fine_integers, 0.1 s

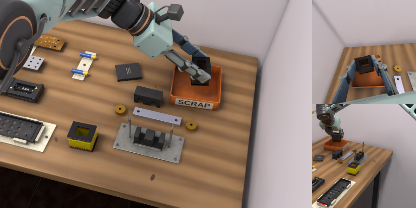R 731 -165 89, 32 -68 -66, -91 -42 1, 51. Camera 117 -292 727, 57 21 -79, 41 -91 6
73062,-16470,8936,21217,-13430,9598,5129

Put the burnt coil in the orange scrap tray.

73031,-16405,8483,21213,-13431,9594,4163
